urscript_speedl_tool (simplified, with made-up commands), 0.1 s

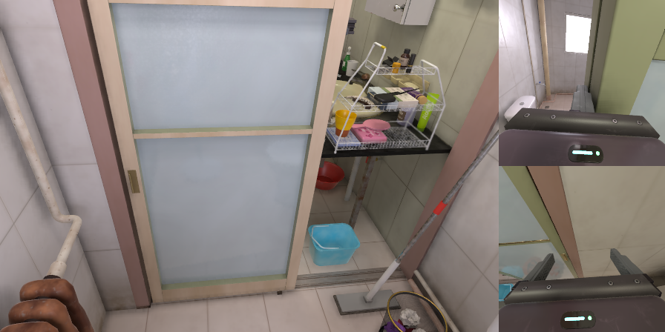R -592 361 1251, 11 57 -82, -99 0 -14, 109. L 321 211 1117, -1 -1 -100, -100 0 1, 0. Camera 1556, 2 56 83, 100 -4 0

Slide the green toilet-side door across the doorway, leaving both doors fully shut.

right: speedl(in_tool([-0.001, 0.002, -0.001, 0.00, 0.00, 0.00]), a=5)
right: rq_move(2)
left: speedl(in_tool([0.000, 0.010, 0.011, 0.00, 0.00, 0.00]), a=5)
left: rq_move(243)
